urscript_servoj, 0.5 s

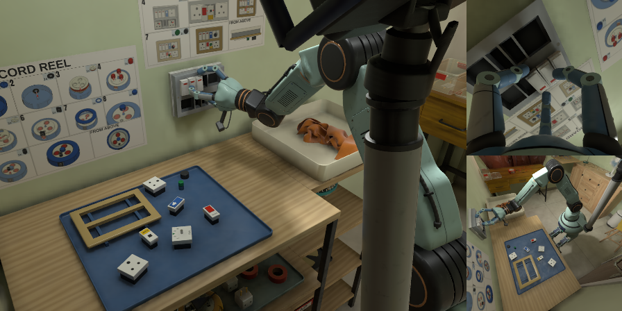R joints 12 25 98 -38 -53 0, 717 -22 240, 95 32 1, -16 45 88, 50, tips 0 -36 146, 21 12 143, -32 23 146. Torso joints 149. Base. Camera -199 530 663, 68 -51 -53, -59 -81 1
servoj([0.2036, 0.4427, 1.7119, -0.6682, -0.9319, -0.0060])
rq_move(165)
set_thumb([0.000, -0.036, 0.146])
set_index([0.021, 0.012, 0.143])
set_middle([-0.032, 0.023, 0.146])
set_torso([0.149])
set_base([0.000, 0.000, 0.0000])

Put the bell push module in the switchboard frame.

servoj([0.2106, 0.3729, 1.8350, -0.6620, -0.9646, -0.0379])
rq_move(143)
set_thumb([0.000, -0.040, 0.146])
set_index([0.034, 0.019, 0.147])
set_middle([-0.033, 0.020, 0.146])
set_base([0.000, 0.000, 0.0001])
